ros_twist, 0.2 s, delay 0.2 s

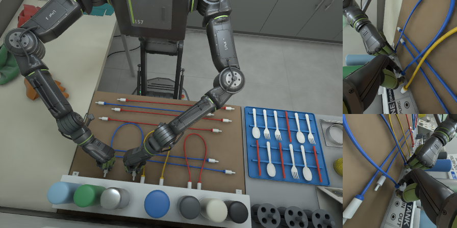R 643 -121 41, 63 -4 -77, 4 100 -1, 0, tips 15 41 123, 17 63 127, 7 45 63, -10 43 56, -21 38 54. L 643 -3 42, 61 -1 -79, 1 100 0, 0, tips 15 -36 124, 15 -59 127, 7 -44 66, -9 -40 59, -20 -38 54. Base. Camera 720 124 810, -40 -1 -92, -10 99 3

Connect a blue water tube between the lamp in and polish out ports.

right_twist: {linear: {x: 0.021, y: -0.002, z: 0.000}, angular: {x: 0.00, y: 0.00, z: 0.00}}
right_gripper: {position: 0.000}
right_thumb: {thumb_x: 0.000, thumb_y: 0.000, thumb_z: 0.000}
right_index: {index_x: 0.000, index_y: 0.000, index_z: 0.000}
right_middle: {middle_x: 0.000, middle_y: 0.000, middle_z: 0.000}
right_ring: {ring_x: 0.000, ring_y: 0.000, ring_z: 0.000}
right_little: {little_x: 0.000, little_y: 0.000, little_z: 0.000}
left_twist: {linear: {x: 0.022, y: 0.000, z: -0.002}, angular: {x: 0.00, y: 0.00, z: 0.00}}
left_gripper: {position: 0.000}
left_thumb: {thumb_x: 0.000, thumb_y: 0.000, thumb_z: 0.000}
left_index: {index_x: 0.000, index_y: 0.000, index_z: 0.000}
left_middle: {middle_x: 0.000, middle_y: 0.000, middle_z: 0.000}
left_ring: {ring_x: 0.000, ring_y: 0.000, ring_z: 0.000}
left_little: {little_x: 0.000, little_y: 0.000, little_z: 0.000}
cmd_vel: {linear: {x: 0.000, y: 0.000}, angular: {z: 0.00}}
